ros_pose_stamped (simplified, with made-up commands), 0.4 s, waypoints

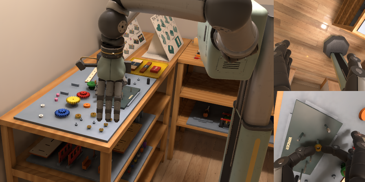R 479 -240 64, 3 0 -100, 98 20 3, 10, tips 0 -17 129, 23 78 145, 0 11 131, -23 78 145. L 447 392 327, 0 0 -100, 0 -100 0, 126, tips 0 76 145, 23 -74 147, 0 -74 147, -23 -74 147. Base. Camera 387 1302 806, -1 -90 -43, -100 -1 6
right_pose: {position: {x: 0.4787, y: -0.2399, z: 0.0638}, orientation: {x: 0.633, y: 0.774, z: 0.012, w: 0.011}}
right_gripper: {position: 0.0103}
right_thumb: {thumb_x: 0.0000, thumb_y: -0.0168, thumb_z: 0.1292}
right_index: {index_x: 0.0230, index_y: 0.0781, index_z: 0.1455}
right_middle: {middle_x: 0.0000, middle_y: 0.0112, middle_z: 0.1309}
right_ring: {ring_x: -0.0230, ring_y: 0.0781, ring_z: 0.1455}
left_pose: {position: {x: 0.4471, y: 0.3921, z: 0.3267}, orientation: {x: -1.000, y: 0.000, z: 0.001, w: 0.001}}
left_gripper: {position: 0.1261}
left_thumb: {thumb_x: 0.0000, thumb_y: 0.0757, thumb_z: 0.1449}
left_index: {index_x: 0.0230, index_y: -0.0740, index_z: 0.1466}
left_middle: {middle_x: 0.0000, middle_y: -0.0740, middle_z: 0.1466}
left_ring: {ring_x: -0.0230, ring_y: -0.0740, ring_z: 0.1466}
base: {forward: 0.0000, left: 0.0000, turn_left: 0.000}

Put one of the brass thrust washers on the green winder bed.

right_pose: {position: {x: 0.4788, y: -0.2401, z: 0.0529}, orientation: {x: 0.633, y: 0.774, z: 0.012, w: 0.011}}
right_gripper: {position: 0.0000}
right_thumb: {thumb_x: 0.0000, thumb_y: -0.0109, thumb_z: 0.1261}
right_index: {index_x: 0.0230, index_y: 0.0780, index_z: 0.1455}
right_middle: {middle_x: 0.0000, middle_y: 0.0027, middle_z: 0.1263}
right_ring: {ring_x: -0.0230, ring_y: 0.0780, ring_z: 0.1455}
left_pose: {position: {x: 0.4474, y: 0.3919, z: 0.3266}, orientation: {x: -1.000, y: 0.000, z: 0.001, w: 0.001}}
base: {forward: 0.0001, left: -0.0002, turn_left: 0.000}
